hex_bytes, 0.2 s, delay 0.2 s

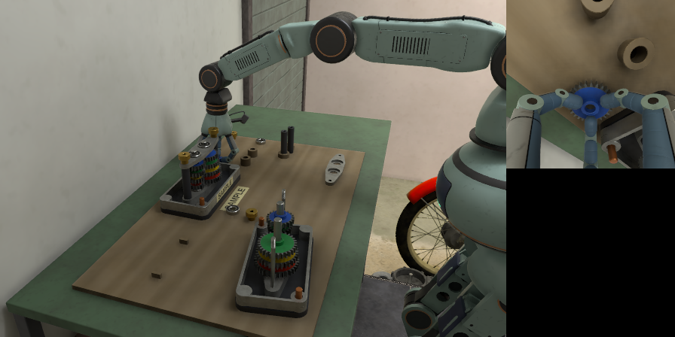R -110 569 1177, -4 100 0, 0 0 -100, 29, tips 0 -21 132, 20 12 132, -20 12 132. Base. Camera 1353, 0 45 89, 100 1 0

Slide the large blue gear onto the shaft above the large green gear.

7F680480280A81B800DC38007D38017E77F380080C7FA7FF800800800
